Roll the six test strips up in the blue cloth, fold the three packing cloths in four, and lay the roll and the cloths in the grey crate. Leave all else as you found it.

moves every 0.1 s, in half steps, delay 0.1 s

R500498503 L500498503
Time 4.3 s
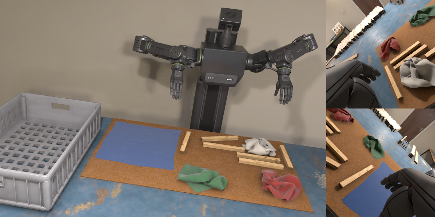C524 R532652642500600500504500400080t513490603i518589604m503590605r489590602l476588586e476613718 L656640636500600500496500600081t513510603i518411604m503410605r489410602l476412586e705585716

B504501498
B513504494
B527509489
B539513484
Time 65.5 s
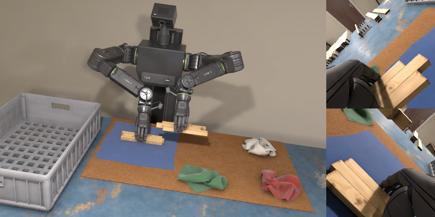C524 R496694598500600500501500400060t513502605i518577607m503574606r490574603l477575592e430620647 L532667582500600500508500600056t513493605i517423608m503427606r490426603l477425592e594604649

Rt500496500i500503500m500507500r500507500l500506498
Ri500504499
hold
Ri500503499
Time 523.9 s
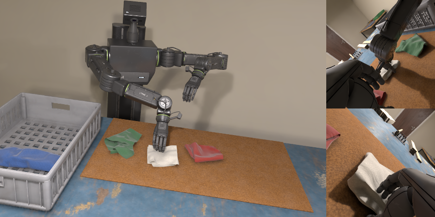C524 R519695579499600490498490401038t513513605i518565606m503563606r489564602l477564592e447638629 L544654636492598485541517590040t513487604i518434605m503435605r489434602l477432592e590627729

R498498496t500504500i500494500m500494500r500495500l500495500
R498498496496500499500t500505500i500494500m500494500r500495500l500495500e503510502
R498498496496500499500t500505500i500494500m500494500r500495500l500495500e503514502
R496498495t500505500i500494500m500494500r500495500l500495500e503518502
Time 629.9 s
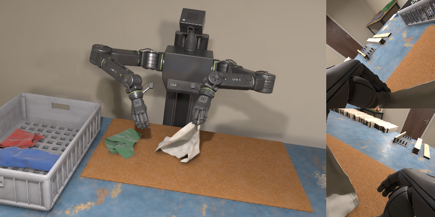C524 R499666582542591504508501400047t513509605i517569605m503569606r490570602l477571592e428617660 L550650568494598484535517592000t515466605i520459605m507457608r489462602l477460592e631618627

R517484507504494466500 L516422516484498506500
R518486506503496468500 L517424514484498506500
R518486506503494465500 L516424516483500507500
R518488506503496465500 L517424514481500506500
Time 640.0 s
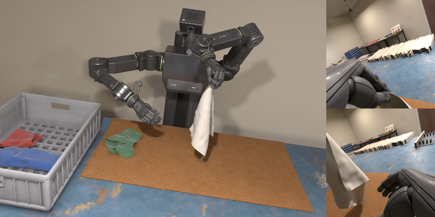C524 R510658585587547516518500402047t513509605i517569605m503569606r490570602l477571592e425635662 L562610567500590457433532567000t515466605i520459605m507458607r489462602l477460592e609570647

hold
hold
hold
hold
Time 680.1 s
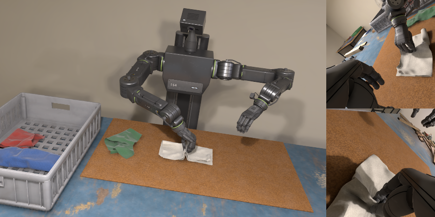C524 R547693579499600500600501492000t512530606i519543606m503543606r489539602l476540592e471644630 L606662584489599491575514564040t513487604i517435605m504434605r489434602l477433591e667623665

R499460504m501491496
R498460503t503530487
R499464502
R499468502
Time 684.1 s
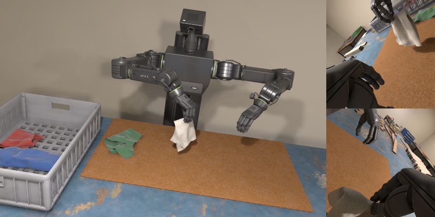C524 R543654576509599494587490452000t511530606i521540605m502544607r489539602l476540592e459623633 L606662584489599491575514564040t513487604i517435605m504434605r489434602l477433591e667624666

R492488497498524496500
R493490500498520496500
R494494501498514496500
R496496502498508499500
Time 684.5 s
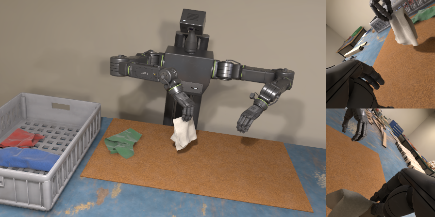C524 R542652575510599492579487440000t511530606i521540605m502544607r489539602l476540592e457620634 L606662584489599491575514564040t513487604i517435605m504434605r489434602l477433591e667624666

hold
hold
hold
hold
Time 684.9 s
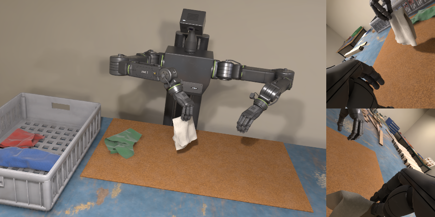C524 R541652575510599491577486437000t511530606i521540605m502544607r489539602l476540592e457620634 L606662584489599491575514564040t513487604i517435605m504434605r489434602l477433591e667624666

hold
hold
hold
hold
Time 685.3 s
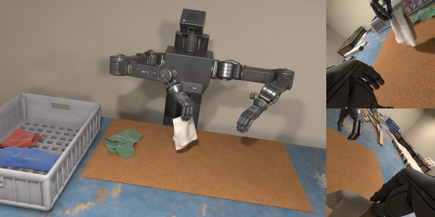C524 R541652575510599491577486437000t511530606i521540605m502544607r489539602l476540592e457620634 L606662584489599491575514564040t513487604i517435605m504434605r489434602l477433591e667624666

hold
hold
hold
hold
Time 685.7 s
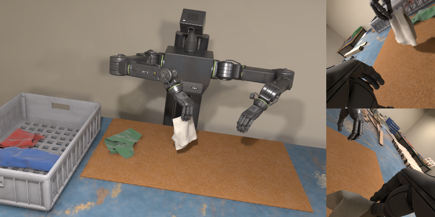C524 R541652575510599491577486437000t511530606i521540605m502544607r489539602l476540592e457620634 L606662584489599491575514564040t513487604i517435605m504434605r489434602l477433591e667624666

hold
R492490501500504500500
R484480501498510499500
R474466502497518498500e485476511
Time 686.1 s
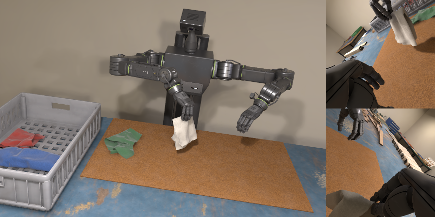C524 R541651575510599491576486437000t511530606i521540605m502544607r489539602l476540592e457620635 L606662584489599491575514564040t513487604i517435605m504434605r489434602l477433591e667624666

R464454502497522498500e478468517
R457446502498526496500
R457442502498528496500
R456442500497528498500
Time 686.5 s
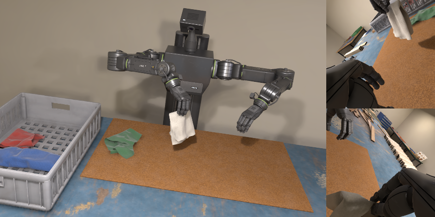C524 R536645575510599488568484429000t511530606i521540605m502544607r489539602l476540592e453615637 L606662584489599491575514564040t513487604i517435605m504434605r489434602l477433591e667623666

R456442500497528498500
R450444501497528498500
R449446503497530498500
R443450504496530499500
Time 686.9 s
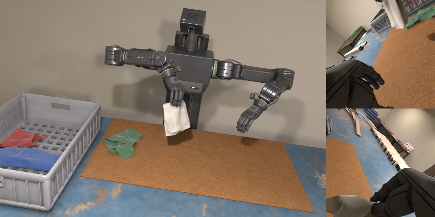C524 R529635574510598485555482418000t510530606i521540605m502544607r489539602l476540592e449610641 L606662584489599491575514564040t513487604i517435605m504434605r489434602l477433591e667623666

R439454506496530499500
R431460507496528499500e470480532
R427466510497528498500e465484536
R421472511497528498500e465488536
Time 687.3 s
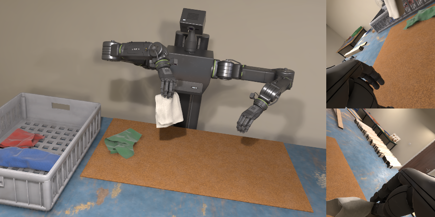C524 R519627575508598481540479411000t510530606i521540605m502544607r489539603l476540592e445607646 L606662584489599491575514564040t513487604i517435605m504434605r489434602l477433591e667623666

R419476511496526499500e465494536
R418478513497526500500
R418482513497526500500
R418480513497526500500
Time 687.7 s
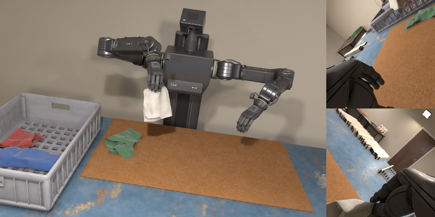C524 R505623576505597477525477406000t510530606i521540605m502544607r489539603l476540592e438605652 L606662584489599491575514564040t513487604i517435605m504434605r489434602l477433591e667623666

R418482513497526500500
R419482514497526500500e472496536 L499498502
R418482513497526500500e476486541
R419480511497526500500e477484543
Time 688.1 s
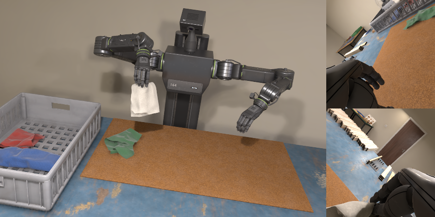C524 R491620578502597475510475404000t510530606i521539605m502544607r489539603l476540592e432606659 L606662584489599491575514564040t513487604i517435605m504434605r489434602l477433591e667623665

R420480512497526500500e478486541
R423480512497526500500e482486539
R429482511497524500500e486482537
R439486510498520499500e489484534
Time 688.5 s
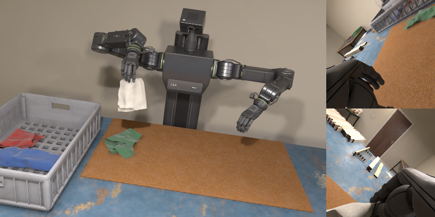C524 R477617580498596474495473404000t509530606i521539605m502544607r489539603l476540592e428603666 L606661584489599491575514564040t513487604i517435605m504434605r489434602l477433591e667623665

R449488510498516499500e492488526
R461490507500512500500
R472492505499508502500
R483494503499506502500
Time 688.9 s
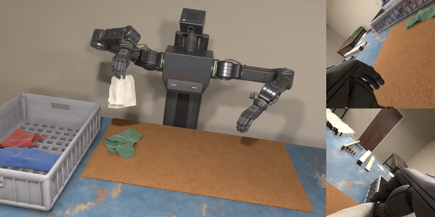C524 R468614581496596473485473405000t509530606i521539605m502544607r489539603l476540592e427601672 L606662584489599491575514564040t513487604i517435605m504434605r489434602l477433591e667623665

hold
R498498503
hold
hold
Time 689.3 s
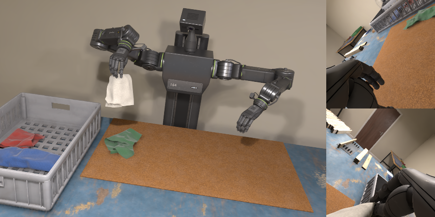C524 R465614581495596473482472406000t509530606i521539605m502544607r489539603l476540592e426601672 L606662584489599491575514564040t513487604i517435605m504434605r489434602l477433591e667623665

hold
hold
B500498501
B499492503
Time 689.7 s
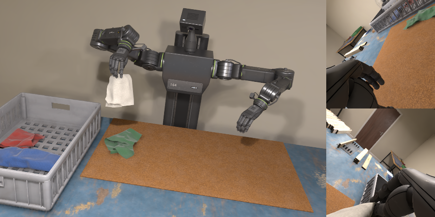C524 R465614581495596473482472406000t509530606i521539605m502544607r489539603l476540592e426601672 L606662584489599491575514564040t513487604i517435605m504434605r489434602l477433591e667623665

B497480508
B496466513
B495454518
B494445521
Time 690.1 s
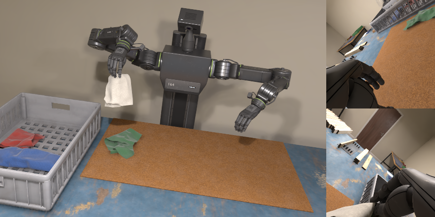C524 R462614581495596473484472405000t509530606i521539605m502544607r489539603l476540592e420601671 L603662586489599491574514566040t513487604i517435605m504434605r489434602l477433591e661623669

B493438524
B493434526
B493433527
B493434526
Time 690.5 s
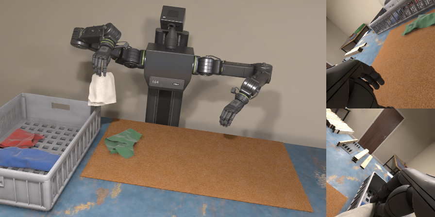C524 R446614580497596472491472404000t509530606i521539605m502544607r489539603l476540592e399601668 L586662595490599490569514571040t513487604i517435605m504434605r489434602l477433591e639623681

B493439524
B494446521
B495456518
L506500502500500500500 B496467513
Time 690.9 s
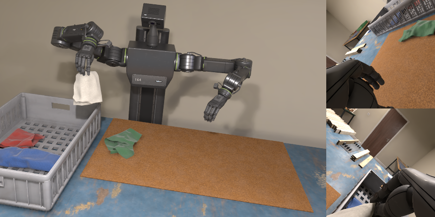C524 R430614578499596472497472404000t509530606i521539605m502544607r489539603l476540592e378601662 L569661603491599490564514575040t513487604i517435605m504434605r489434602l477433591e616623693

B497480508
hold
hold
hold
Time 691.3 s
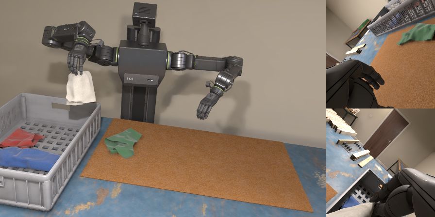C524 R424614577500596472500472404000t509530606i521539605m502544607r489539603l476540592e370601659 L562661605491599489562514577040t513487604i517435605m504434605r489434602l477433591e607623697

hold
hold
hold
hold
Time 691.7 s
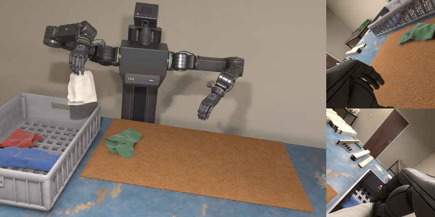C524 R425614577500596472500472404000t509530606i521539605m502544607r489539603l476540592e370601660 L563662605491599489562514577040t513487604i517435605m504434605r489434602l477433591e608623697

hold
hold
hold
hold
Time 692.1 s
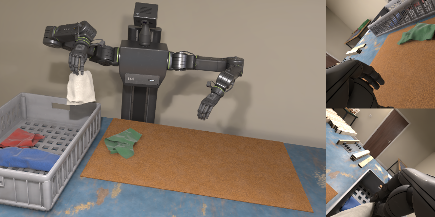C524 R425614577500596472500472404000t509530606i521539605m502544607r489539603l476540592e370601660 L563661605491599489562514577040t513487604i517435605m504434605r489434602l477433591e608623697

hold
hold
hold
hold
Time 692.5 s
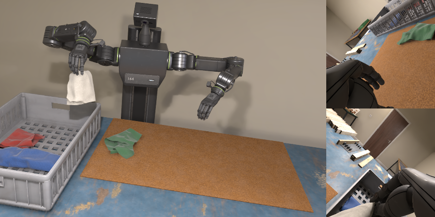C524 R425614577500596472500472404000t509530606i521539605m502544607r489539603l476540592e370601660 L563661605491599489562514577040t513487604i517435605m504434605r489434602l477433591e608623697

hold
hold
hold
hold
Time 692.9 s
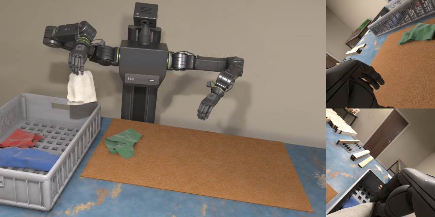C524 R425614577500596472500472404000t509530606i521539605m502544607r489539603l476540592e370601660 L563661605491599489562514577040t513487604i517435605m504434605r489434602l477433591e608623697

hold
hold
hold
hold
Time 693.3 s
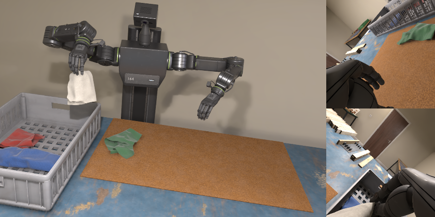C524 R425614577500596472500472404000t509530606i521539605m502544607r489539603l476540592e370601660 L563661605491599489562514577040t513487604i517435605m504434605r489434602l477433591e608623697

hold
hold
hold
hold
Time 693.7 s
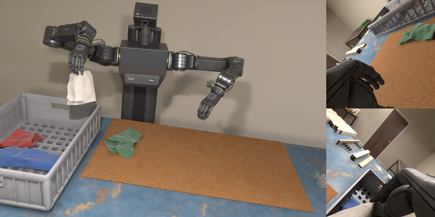C524 R425614577500596472500472404000t509530606i521539605m502544607r489539603l476540592e370601660 L563661605491599489562514577040t513487604i517435605m504434605r489434602l477433591e608623697

hold
hold
hold
hold
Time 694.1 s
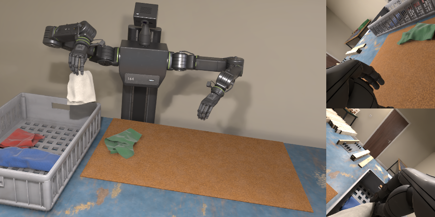C524 R425614577500596472500472404000t509530606i521539605m502544607r489539603l476540592e370601660 L563661605491599489562514577040t513487604i517435605m504434605r489434602l477433591e608623697

hold
hold
hold
hold
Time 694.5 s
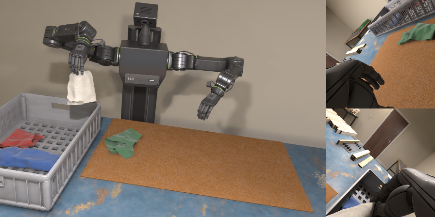C524 R425614577500596472500472404000t509530606i521539605m502544607r489539603l476540592e370601660 L563661605491599489562514577040t513487604i517435605m504434605r489434602l477433591e608623697

hold
R489504505
R479510509503502500500
R464518513506504499500
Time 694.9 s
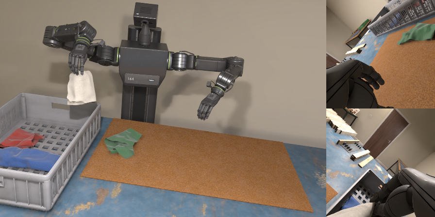C524 R425614577500596472500472404000t509530606i521539605m502544607r489539603l476540592e370601660 L563661605491599489562514577040t513487604i517435605m504434605r489434602l477433591e608623697

R456524518506506499500
R450530519506506499500
R452534520507506500500
R459538520508506499500
